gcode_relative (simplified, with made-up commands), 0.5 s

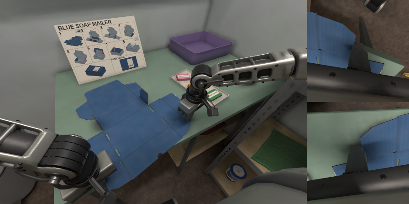R 373 -277 16, 0 0 -100, -32 95 0, 0. L 252 84 16, 0 0 -100, -32 95 0, 0. Base. Head -20 46. Camera 116 -28 451, 66 -24 -72, -34 -94 0

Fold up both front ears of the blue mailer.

T1 G91 G1 X-10.4 Y29.8 Z41.2 A0.9 B0.4 C0.0 S0.3
T2 G91 G1 X9.9 Y-30.3 Z40.4 A-0.8 B-0.4 C0.2 S0.3
